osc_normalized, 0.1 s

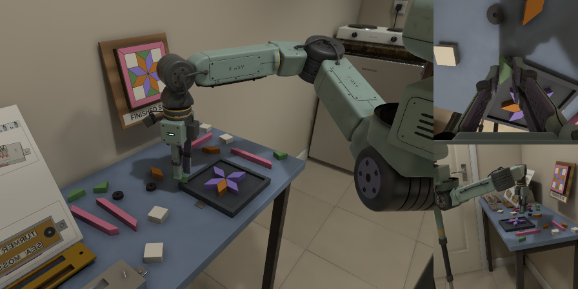R 632 195 68, 1 0 -100, 63 -78 1, 19. Base. Camera 71 487 486, 71 -51 -48, -58 -82 2

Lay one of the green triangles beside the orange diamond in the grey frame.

[-0.096, -0.083, -0.005, 0.003, -0.003, -0.152, 0.78, 0.000, 0.000, 0.000]
